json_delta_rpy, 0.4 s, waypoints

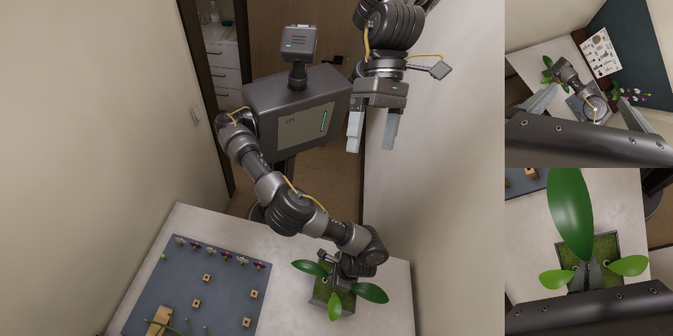R 575 -89 176, -10 -12 -99, -78 62 1, 5. L 459 -57 734, 56 -31 -77, 8 -90 43, 110. Base. Camera 684 -368 1096, -58 16 -80, 35 94 -6

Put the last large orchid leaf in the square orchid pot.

{"right": {"position": {"x": 0.0, "y": 0.0, "z": -8.0}, "rotation": {"roll": 0.0, "pitch": 0.0, "yaw": 0.2}, "grip": 0.00}, "left": {"position": {"x": -0.3, "y": 0.3, "z": 0.0}, "rotation": {"roll": 0.3, "pitch": 0.2, "yaw": 0.0}}}
